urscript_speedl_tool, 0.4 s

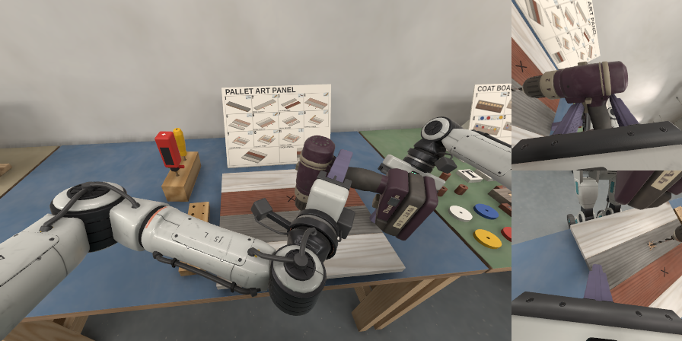R 333 465 348, -41 87 -29, -85 -24 48, 0. L 176 272 327, 50 6 87, 4 -100 5, 59. Base. Head 0 40. Camera 517, 0 64 77, 100 0 0

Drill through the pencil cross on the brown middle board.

speedl(in_tool([0.000, 0.000, 0.000, 0.00, 0.00, 0.00]), a=5) # right
rq_move(255) # right
speedl(in_tool([0.000, 0.000, 0.000, 0.00, 0.00, 0.00]), a=5) # left
rq_move(156) # left
set_base([0.000, 0.000, 0.000])
set_head([0.00, 0.00])
